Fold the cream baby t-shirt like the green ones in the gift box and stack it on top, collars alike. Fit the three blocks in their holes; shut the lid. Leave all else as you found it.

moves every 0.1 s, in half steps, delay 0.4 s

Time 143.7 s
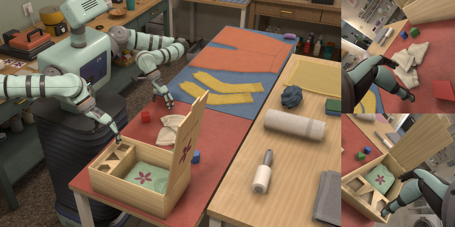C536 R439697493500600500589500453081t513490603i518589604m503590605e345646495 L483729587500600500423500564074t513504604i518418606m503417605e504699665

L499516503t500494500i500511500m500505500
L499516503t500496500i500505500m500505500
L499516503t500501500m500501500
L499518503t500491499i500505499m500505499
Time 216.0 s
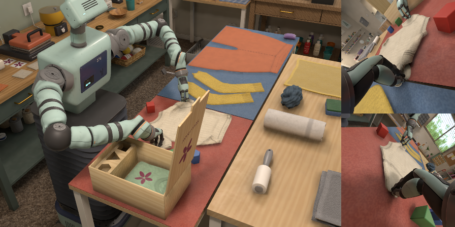C536 R478749540505600506561493579000t512535605i518540605m503540605e402688483 L508749623502600494469506595000t511466605i519461605m503461605e478693716

R499488503m502487493 L506482508500526500500
R500488504 L507484510500528500500t507465479
R500488504 L507488510500530500500
R500488504t506538478 L510492511500530500500
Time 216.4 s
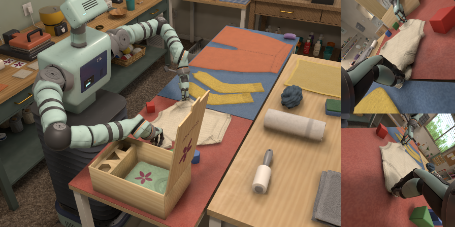C536 R478748540504600506561493579000t512535605i518540605m503540605e402688483 L509746624501600494482506598000t511466605i519461605m503461605e479690716

R500488504 L512494510498528501500
R498490505 L509494509500526500500
R497492504 L509494509502522499500
R497492504 L506496508500516500500
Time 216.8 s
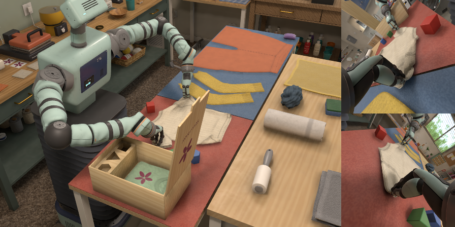C536 R478745541504600506561493579000t512535605i518540605m503539605e403687483 L511744626500600494504506600000t510466604i519461605m503461605e480691715

L502498504500508500500
hold
hold
hold
